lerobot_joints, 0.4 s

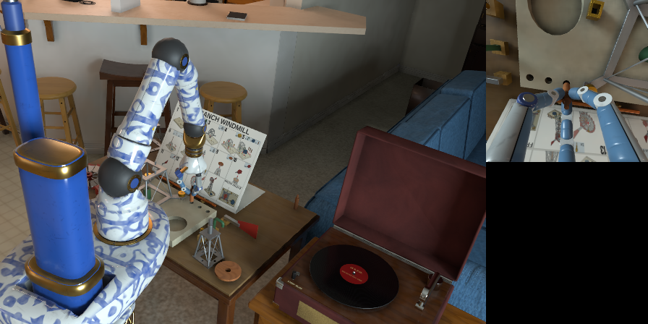R joints 12 29 9 126 -8 26 -53, 422 -24 86, -1 1 -100, 55 84 1, 9, tips 0 -13 145, 10 6 146, -11 6 146. Torso joints 539. Base. Camera -779 -643 1009, 81 30 -51, 39 -92 8
{"j1.pos": 11.7, "j2.pos": 29.2, "j3.pos": 8.7, "j4.pos": 126.1, "j5.pos": -8.4, "j6.pos": 25.5, "j7.pos": -53.3, "grip.pos": 6, "thumb_x.pos": 0.0, "thumb_y.pos": -12.7, "thumb_z.pos": 145.5, "index_x.pos": 10.3, "index_y.pos": 5.7, "index_z.pos": 145.8, "middle_x.pos": -11.1, "middle_y.pos": 6.1, "middle_z.pos": 145.7, "t1.pos": 538.6, "forward.pos": 0.0, "left.pos": 0.0, "turn_left.pos": 0.0}

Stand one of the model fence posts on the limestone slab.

{"j1.pos": 11.0, "j2.pos": 28.8, "j3.pos": 7.9, "j4.pos": 127.7, "j5.pos": -8.8, "j6.pos": 22.8, "j7.pos": -52.2, "grip.pos": 0, "thumb_x.pos": 0.0, "thumb_y.pos": -3.9, "thumb_z.pos": 140.9, "index_x.pos": -2.5, "index_y.pos": -1.4, "index_z.pos": 138.1, "middle_x.pos": 1.7, "middle_y.pos": -0.8, "middle_z.pos": 138.1, "t1.pos": 538.6, "forward.pos": 0.0, "left.pos": 0.1, "turn_left.pos": 0.0}
